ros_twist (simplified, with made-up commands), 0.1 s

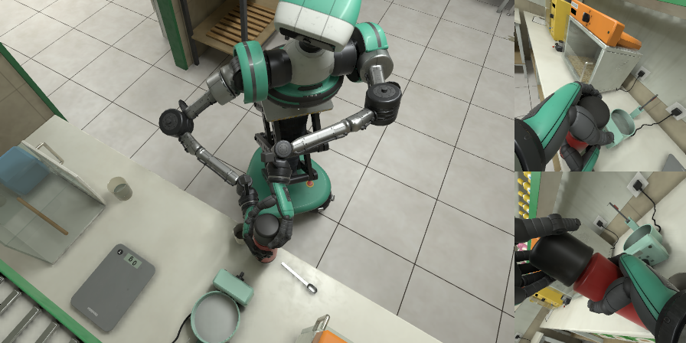R 583 -260 145, 78 62 1, 62 -78 -1, 48, tips 15 10 124, 21 75 124, 5 70 125, -12 75 122, -27 94 107. L 569 -296 249, 42 -74 -52, -87 -50 0, 74, tips 14 -3 124, 21 -90 125, 3 -94 126, -13 -97 122, -27 -96 107. Camera 816 -366 1022, -48 12 -87, 24 97 0

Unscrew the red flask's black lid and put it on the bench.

right_twist: {linear: {x: -0.010, y: 0.016, z: 0.008}, angular: {x: -0.02, y: 0.01, z: 0.87}}
right_gripper: {position: 0.033}
right_thumb: {thumb_x: 0.000, thumb_y: 0.000, thumb_z: 0.000}
right_index: {index_x: 0.000, index_y: 0.000, index_z: 0.000}
right_middle: {middle_x: 0.000, middle_y: 0.000, middle_z: 0.000}
right_ring: {ring_x: 0.000, ring_y: 0.000, ring_z: 0.000}
right_little: {little_x: 0.000, little_y: 0.000, little_z: 0.000}
left_twist: {linear: {x: -0.018, y: -0.001, z: 0.001}, angular: {x: 0.00, y: -0.01, z: -0.86}}
left_gripper: {position: 0.096}
left_thumb: {thumb_x: 0.003, thumb_y: 0.016, thumb_z: -0.007}
left_index: {index_x: 0.000, index_y: 0.021, index_z: 0.012}
left_middle: {middle_x: 0.000, middle_y: -0.013, middle_z: 0.001}
left_ring: {ring_x: 0.000, ring_y: 0.000, ring_z: 0.000}
left_little: {little_x: 0.004, little_y: 0.020, little_z: 0.001}
